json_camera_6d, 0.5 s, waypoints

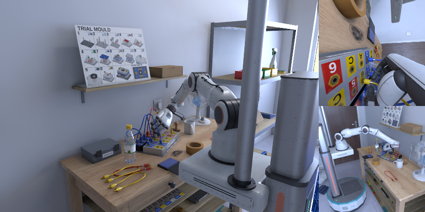R -44 192 1541, -71 68 17, 1 25 -97, 9, tips 25 45 155, 25 89 157, 9 62 105, -14 56 97, -31 55 85. Base. Camera 641, 0 -97 -25
{"arm": {"position": [-0.044, 0.192, 1.541], "rotation": [0.703, 0.687, 0.185, 0.006, 0.255, -0.967], "gripper": 0.009, "thumb": [0.025, 0.045, 0.155], "index": [0.025, 0.089, 0.157], "middle": [0.009, 0.062, 0.105], "ring": [-0.014, 0.056, 0.097], "little": [-0.031, 0.055, 0.085]}, "base": [0.000, 0.000, 0.000]}

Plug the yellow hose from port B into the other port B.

{"arm": {"position": [-0.044, 0.192, 1.541], "rotation": [0.706, 0.687, 0.173, 0.005, 0.239, -0.971], "gripper": 0.002, "thumb": [0.025, 0.050, 0.155], "index": [0.026, 0.084, 0.157], "middle": [0.009, 0.062, 0.105], "ring": [-0.014, 0.057, 0.094], "little": [-0.030, 0.055, 0.085]}, "base": [0.000, 0.000, -0.001]}
